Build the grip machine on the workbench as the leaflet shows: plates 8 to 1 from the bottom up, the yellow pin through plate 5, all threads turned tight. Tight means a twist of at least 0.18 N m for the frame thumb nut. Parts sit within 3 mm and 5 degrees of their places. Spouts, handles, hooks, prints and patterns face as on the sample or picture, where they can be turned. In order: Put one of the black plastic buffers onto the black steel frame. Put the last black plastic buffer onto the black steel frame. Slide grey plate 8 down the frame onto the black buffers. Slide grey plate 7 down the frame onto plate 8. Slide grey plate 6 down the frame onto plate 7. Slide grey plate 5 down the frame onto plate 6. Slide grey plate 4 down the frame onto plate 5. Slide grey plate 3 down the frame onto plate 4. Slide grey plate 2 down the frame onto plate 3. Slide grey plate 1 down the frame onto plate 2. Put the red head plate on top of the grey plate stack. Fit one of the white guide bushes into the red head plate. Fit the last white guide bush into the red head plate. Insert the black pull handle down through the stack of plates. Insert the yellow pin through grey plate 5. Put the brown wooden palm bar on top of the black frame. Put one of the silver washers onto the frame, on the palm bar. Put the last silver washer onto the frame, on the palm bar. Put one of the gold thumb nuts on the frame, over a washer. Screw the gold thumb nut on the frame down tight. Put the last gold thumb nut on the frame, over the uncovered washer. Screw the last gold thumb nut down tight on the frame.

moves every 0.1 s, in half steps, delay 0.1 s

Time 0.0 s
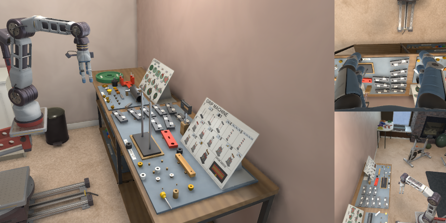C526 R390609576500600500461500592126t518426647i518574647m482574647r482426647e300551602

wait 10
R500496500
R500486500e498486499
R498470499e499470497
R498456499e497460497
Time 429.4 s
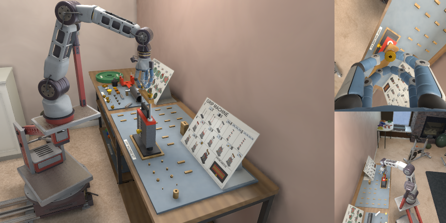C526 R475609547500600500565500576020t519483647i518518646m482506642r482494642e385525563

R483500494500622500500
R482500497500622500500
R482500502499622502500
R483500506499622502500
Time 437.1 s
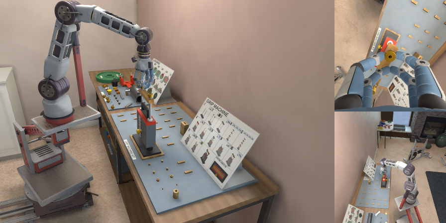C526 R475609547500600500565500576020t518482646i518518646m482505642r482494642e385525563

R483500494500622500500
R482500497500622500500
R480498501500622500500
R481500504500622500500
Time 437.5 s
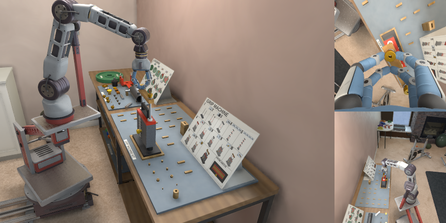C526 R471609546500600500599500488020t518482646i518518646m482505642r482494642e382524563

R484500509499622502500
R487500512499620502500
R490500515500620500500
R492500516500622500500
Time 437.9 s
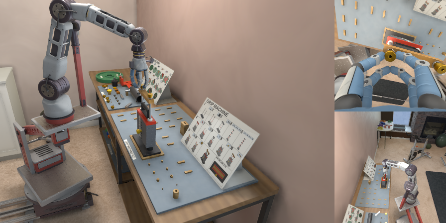C526 R468609548499600500555500416020t519482646i518518646m482505642r482494642e379523564

R495500518500622500500
R500500517500622500500
R504500517500622500500
R509500516500622500500
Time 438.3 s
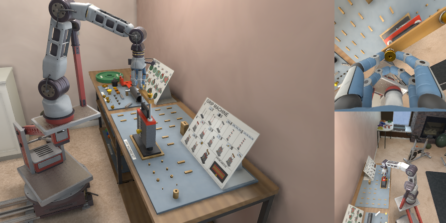C526 R467609551500600500470500404020t519482646i518518646m482505642r482494642e377522565

R511500515500622500500
R513500511500622500500
R514500508500614500500
R509500504500574500500
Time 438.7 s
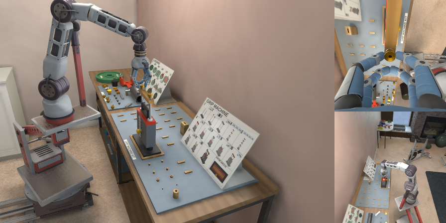C526 R470609554500600500408500461020t519482646i518518646m482505642r482494642e379523565

R504500501500530500500
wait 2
Rt500511496i500484494m500493497r500507497
Rt500504499i500495498m500498499r500502499
Rt500499500i500501500m500501500r500499500
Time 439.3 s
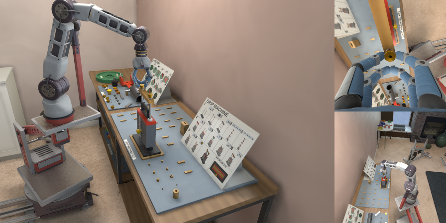C526 R471609554500600500402500483021t519481647i518518646m482506643r482493643e380523566

hold
Rt500499500i500501500m500501500r500499500
Rm500501500r500499500
Rt500498500i500503500m500503500r500497500
Rt500495500i500504500m500509502r500491502
Rt500495500i500504500m500513503r500489503
Rt500497500i500502500m500512503r500489503
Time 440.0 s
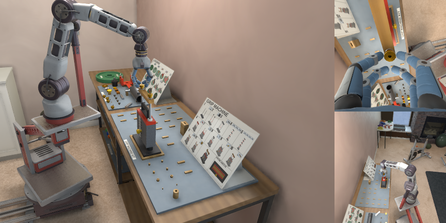C526 R471609554500600500402500483028t519478647i518522647m482510643r482489643e380523566

R498500499500492500500t500501500m500509502r500492502
R493500497500452500500
R488500493500408500500r500497501
R485500490500384500500
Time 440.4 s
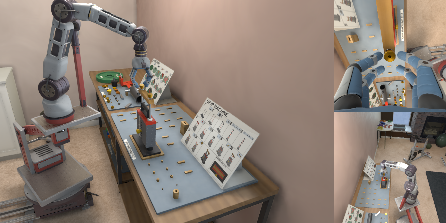C526 R470609554500600500408500461032t519476647i518524647m482522646r482478646e380523566

R488498487500378500500
R490498486500378500500m500501500
R494500483500378500500
R496500481500378500500
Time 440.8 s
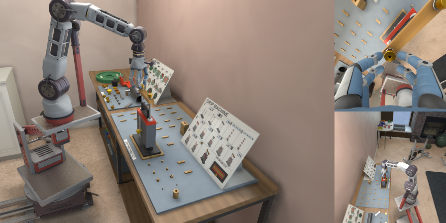C526 R467609552500600500460500408031t519477647i518524647m482523646r482477647e378522565

R501500481500378500500
R506500483500378500500
R510500485500378500500
R513500488500378500500
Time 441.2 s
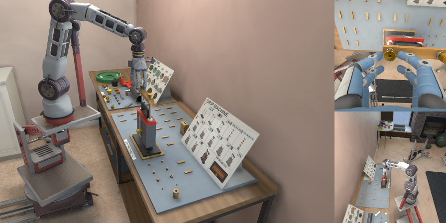C526 R467609548500600500545500411031t519477647i518524647m482523646r482477647e378523564

R515500489500380500500
R515502493500380500500
R519500496500378500500
R519500501500378500500
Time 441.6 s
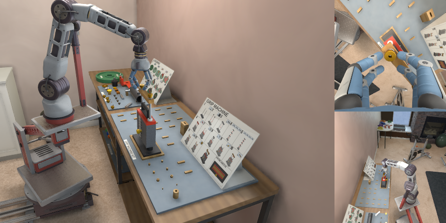C526 R471609545500600500599500488031t519477647i518524647m482523646r482477647e381524563

R518500505500378500500
R515500510500378500500
R515500512500378500500
R511500515500378500500
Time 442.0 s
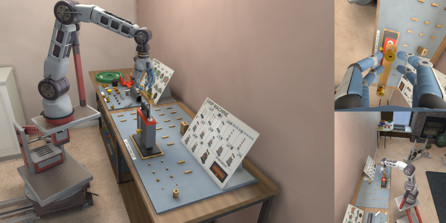C526 R475609547500600500572500569031t519477647i518524647m482523646r482477647e384525563

R507500515500378500500
R504500519500380500500
R500500517500380500500
R495500518500378500500
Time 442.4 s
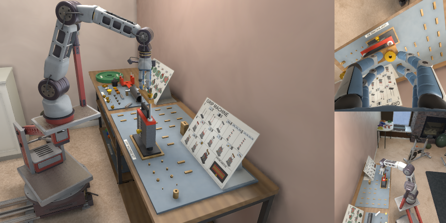C526 R476609550500600500494500600031t519477647i518524647m482523646r482477647e385525564

R492500516500378500500
R488500515500378500500
R487500512500386500500t500502500i500498500m500499500r500502500
R491500507500428500500t500505500i500495500m500496500r500505500
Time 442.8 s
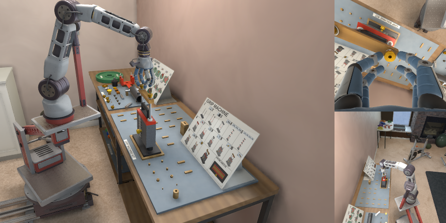C526 R474609553500600500426500567031t519477647i518524647m482523646r482477647e384524565

R497500503500472500500t500505500
R500500500t500505500i500495500m500496500r500505500
Rt500500499i500495500m500496500r500505500
Ri500499500m500496501r500505500
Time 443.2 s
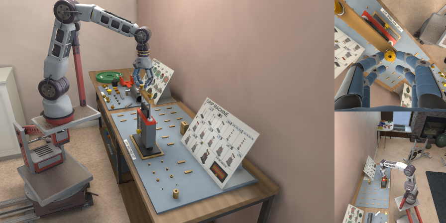C526 R473609554500600500408500540023t519481647i518520647m482519646r482482647e382524565

Rm500496501r500505500
Rm500495500r500505500
Rt500499501m500494500r500505500
Rm500494500r500505500
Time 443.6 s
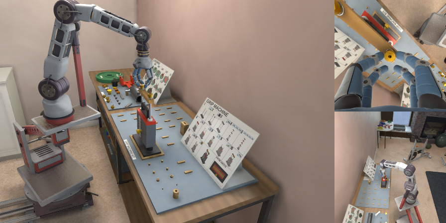C526 R473609554500600500408500540025t519479646i518520647m482515647r482488647e383524565

Rm500494500r500505500
Rm500494500r500506500
Rm500494500
Rt500511496i500485494m500487493r500513493
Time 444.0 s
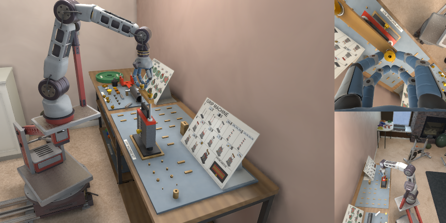C526 R473609554500600500408500540026t519478647i518520647m482509647r482493647e383524565

Rt500521491i500471487m500474484r500525484
Rt500524489i500466482m500470479r500530479
R501500498500508500500i500467483
R506498496500548500500t500523489i500466482m500470480r500529480
R512498492500592500500
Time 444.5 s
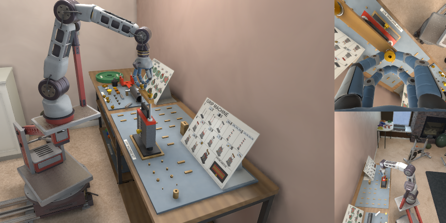C526 R473609554500600500409500542019t518482646i518517646m482505645r482496645e383524565

R512500485500616500500
R511500483500622500500t500524489i500465481m500469479r500531479
R507498481500622500500t500525488i500463479m500467477r500533477
R503498482500622500500
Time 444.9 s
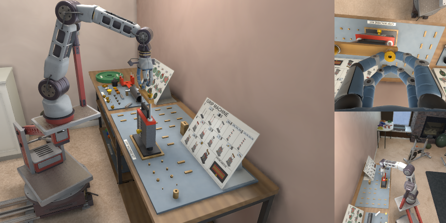C526 R476609552500600500462500592019t518482646i518517646m482505645r482496645e385525564

R498498482500622500500
R494498483500620500500
R489498483500620500500
R486498486499622502500
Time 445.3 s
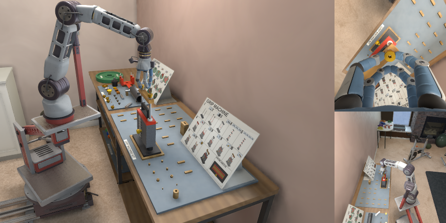C526 R475609548500600500546500589019t518482646i518517646m482505645r482496645e385525563

R485498490499622502500
R481498493500622500500
R480498497500620500500
R480498501500620500500
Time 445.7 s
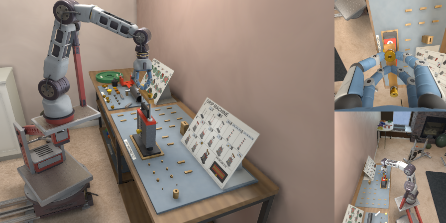C526 R473609546500600500595500531019t518482646i518517646m482505645r482496645e383524563

R481498505500622500500
R484498509500618500500
R488500508502592501500
R493498508502566501500
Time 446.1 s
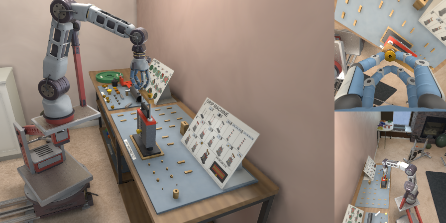C526 R469609546500600499579500439019t518482646i518517646m482505645r482496645e379523564

R493498506500554500500
R495498507500550500500
R493498506500550500500
R493498506500550500500
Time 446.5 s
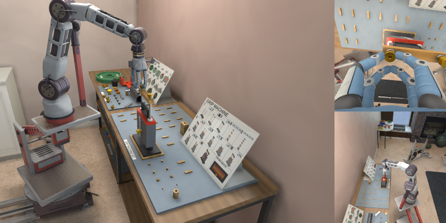C526 R468609548500600500547500412019t518483646i518517646m482505645r482496645e378523564

R495498507500550500500
R497500507500550500500
R499500508500550500500
R500500506500546500500
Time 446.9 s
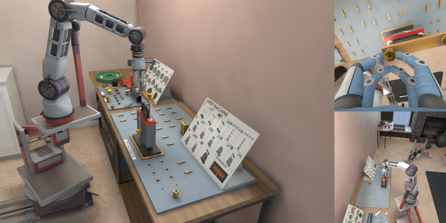C526 R467609549500600500512500401019t518482646i518517646m482505645r482496645e377522565

R500500504500530500500
hold
hold
hold
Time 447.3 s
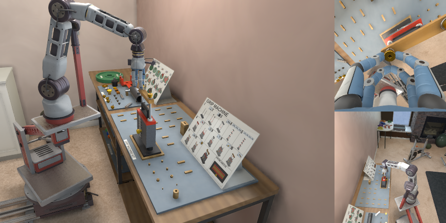C526 R467609550500600499491499400019t517482646i518517646m482505645r482496645e377522565

R499500502502512501500
R500500504500522500500i499463479
R501500503500518500500i499463479
Ri499463479
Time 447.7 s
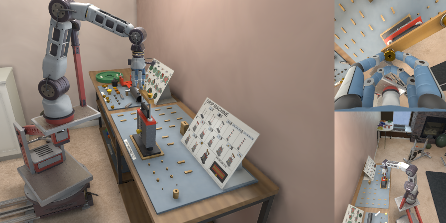C526 R467609551500600500484500401019t517482646i518517646m482505645r482496645e377522565

Ri499463478
R500498500500502500500i498463479
Rt501519492i499471486m500474484r500526484
Rt500507498i499489497m500490496r500509496
Rt500499500i500500501m500500501r500500501
Ri500501500m500501500r500499500
Rt500500499
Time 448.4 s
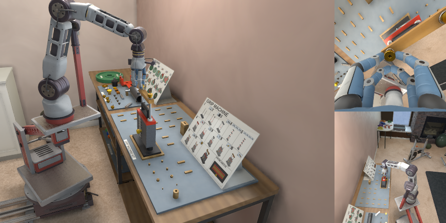C526 R467609551500600500481500402021t517481646i518518647m482506646r482495646e377522565

Rt500500499i500500499m500500499r500500499
Rt500498499i500502499m500502499r500498499
Rt501493500i500506499m500508500r500492500
Rt501491500i500509499m500513500r500486500
Rt501494501i500506500m500514501r500484501
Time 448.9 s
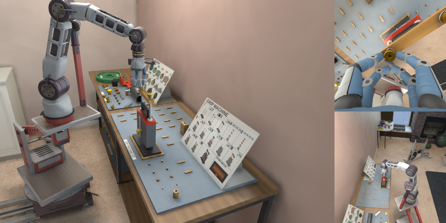C526 R467609551500600500480500402028t517478645i518521646m482510646r482492645e377522565

Rt501498501i500502501m500511501
Rt501501501i500498501
Rt500503500m500503500
Rt500503500
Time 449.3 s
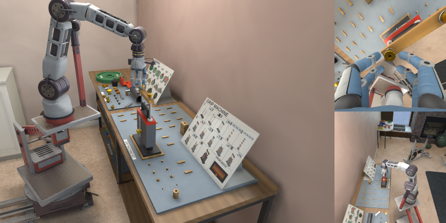C526 R467609551500600500480500402039t518472647i518526647m482523647r482477646e377522565

Rt500503500
hold
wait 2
R500484500
R496466499t500498500i500502500m500502500r500498500
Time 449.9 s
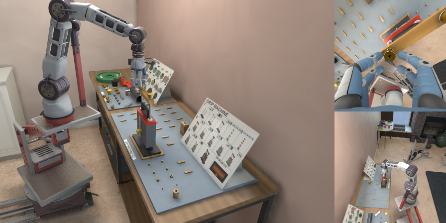C526 R467609551500600500480500402033t518476647i518525647m482524647r482476646e377522565

R478452491t500495500i500505500m500505500r500495500
R457450484t500494500i500506500m500506500r500494500
R432458472
R417472464
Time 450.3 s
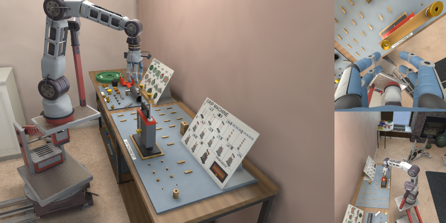C526 R463600549500600500480500402041t518472647i518528647m482528647r482472647e371521565

R409478463
R411478464
R415480465
R420482467
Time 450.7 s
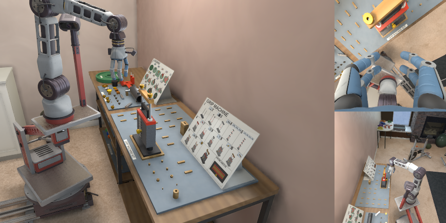C526 R442594541500600500480500402045t518470647i518531647m482531647r482470647e355518567

R437486474
R456488481
R478494491
hold
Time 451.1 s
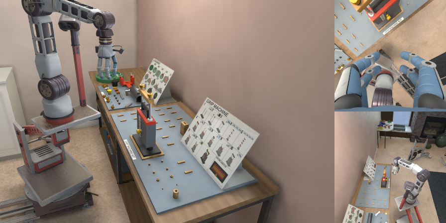C526 R430592536500600500480500402045t518470647i518531647m482531647r482470647e344518570

hold
R500500500
hold
hold
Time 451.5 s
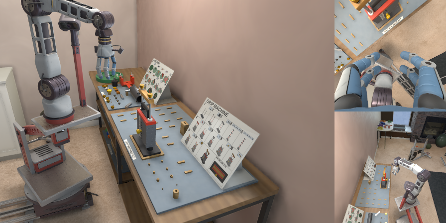C526 R430592536500600500480500402045t518470647i518531647m482531647r482470647e343518571

hold
hold
hold
hold
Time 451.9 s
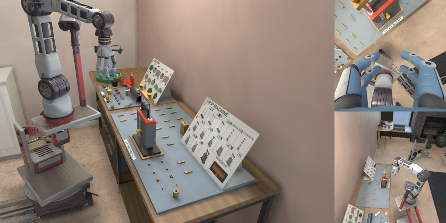C526 R430592536500600500480500402045t518470647i518531647m482531647r482470647e343518571

hold
hold
hold
hold
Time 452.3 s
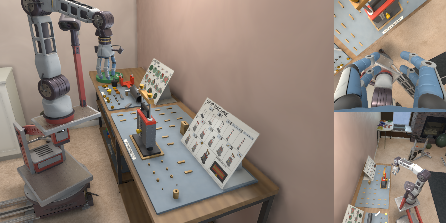C526 R430592536500600500480500402045t518470647i518531647m482531647r482470647e343518571

done
